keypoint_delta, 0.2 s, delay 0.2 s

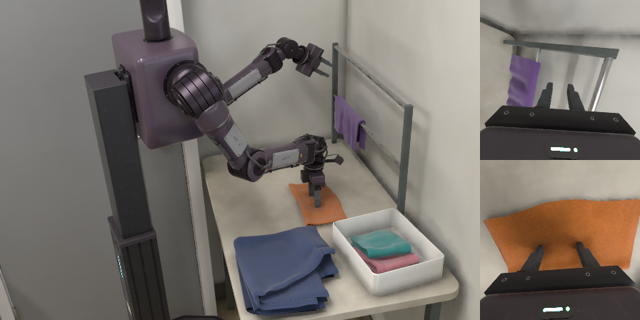R 190 1063 1664, 1 100 0, 15 0 -99, 66. L 284 720 2018, 75 56 34, 51 -83 23, 29. Base. Camera 1081, -3 47 88, 100 7 0

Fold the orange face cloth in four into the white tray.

R500505500501500489498500509 L501500501500501499500501499 B500500500
